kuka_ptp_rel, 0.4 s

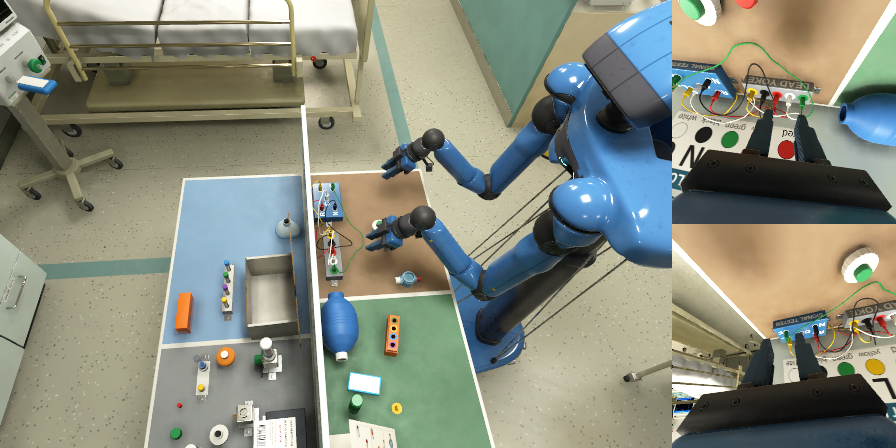R joints -6 4 130 2 -98 -7, 525 -160 173, 58 10 -81, -22 97 -5, 32. L joints -13 3 130 -11 -98 20, 518 154 169, 60 5 -80, -17 98 -7, 32. Torso joints 703. Base. Camera 502 883 1338, 10 -55 -83, -97 -25 4

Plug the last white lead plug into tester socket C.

END
